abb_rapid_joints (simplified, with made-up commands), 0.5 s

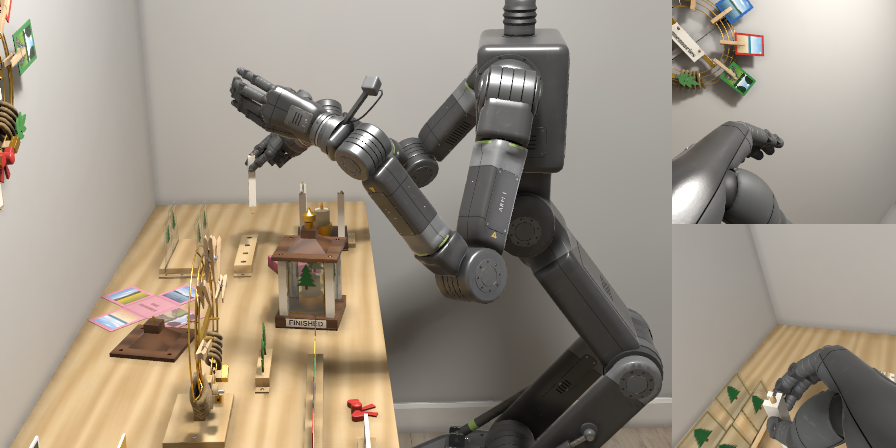R joints 38 6 -42 100 -23 -97 119, 578 -86 232, 71 26 -66, 34 -94 0, 11, tips 15 32 124, 24 59 125, 7 58 125, -10 42 56, -22 42 51. L joints 9 26 39 124 89 -47 45, 416 354 492, 51 -84 18, -77 -54 -36, 96, tips 15 12 123, 21 -106 124, 4 -106 125, -13 -107 122, -28 -104 102. Torso joints 336. Base. Camera 44 1840 752, 17 -93 -32, -99 -17 -2
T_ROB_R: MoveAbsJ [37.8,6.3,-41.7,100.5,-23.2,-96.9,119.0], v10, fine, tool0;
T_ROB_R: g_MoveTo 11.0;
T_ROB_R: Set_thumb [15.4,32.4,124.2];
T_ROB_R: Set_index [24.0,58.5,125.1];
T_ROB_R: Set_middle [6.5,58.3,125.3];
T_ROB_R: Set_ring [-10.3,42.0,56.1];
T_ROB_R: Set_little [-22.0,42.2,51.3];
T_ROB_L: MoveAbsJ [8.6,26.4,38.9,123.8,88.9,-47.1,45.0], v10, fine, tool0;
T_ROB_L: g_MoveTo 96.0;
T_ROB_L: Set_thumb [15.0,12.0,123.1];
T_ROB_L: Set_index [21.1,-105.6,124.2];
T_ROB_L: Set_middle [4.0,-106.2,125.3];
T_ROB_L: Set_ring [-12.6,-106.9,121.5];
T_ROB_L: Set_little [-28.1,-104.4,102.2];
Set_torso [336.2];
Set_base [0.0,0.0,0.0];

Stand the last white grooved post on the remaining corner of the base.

T_ROB_R: MoveAbsJ [32.7,22.9,-31.6,120.9,0.4,-89.2,102.3], v200, fine, tool0;
T_ROB_R: g_MoveTo 0.0;
T_ROB_R: Set_thumb [16.9,49.7,118.4];
T_ROB_R: Set_index [22.5,50.5,122.3];
T_ROB_R: Set_middle [5.3,49.7,121.4];
T_ROB_R: Set_ring [-10.5,42.2,56.0];
T_ROB_R: Set_little [-21.6,42.2,51.2];
T_ROB_L: MoveAbsJ [8.6,26.5,39.0,123.6,89.0,-47.2,45.0], v10, fine, tool0;
